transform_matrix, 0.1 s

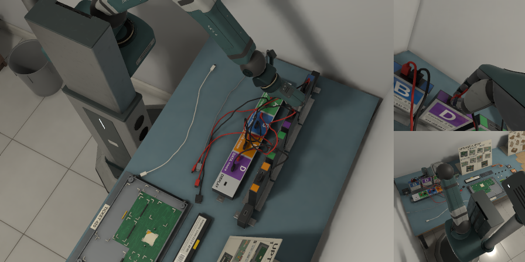R 113 -622 171, 11 -12 -99, -8 -99 11, 0, tips 14 40 124, 17 56 125, 7 45 63. Base. Camera -600 -782 1431, 35 28 -89, 49 -87 -7
matrix: 0.991 -0.081 0.107 0.113 -0.069 -0.991 -0.116 -0.622 0.115 0.108 -0.987 0.171; gripper: 0.000; thumb: 0.014 0.040 0.124; index: 0.017 0.056 0.125; middle: 0.007 0.045 0.063
base: 0.000 0.000 0.000

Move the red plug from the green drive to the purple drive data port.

matrix: 0.987 -0.109 0.122 0.113 -0.095 -0.989 -0.114 -0.622 0.133 0.101 -0.986 0.164; thumb: 0.019 0.073 0.107; index: 0.022 0.024 0.107
